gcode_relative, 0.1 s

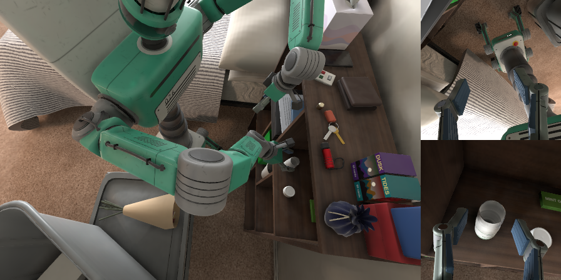R 596 2 869, 77 30 -56, 36 -93 0, 62. L 395 93 1011, -24 0 -97, -15 -99 4, 62. Base. Camera 400 -351 1582, -16 36 -92, 88 47 3

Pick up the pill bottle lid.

T2 G91 G1 X0.5 Y0.1 Z-0.6 A-0.2 B-0.3 C0.0 S62.3
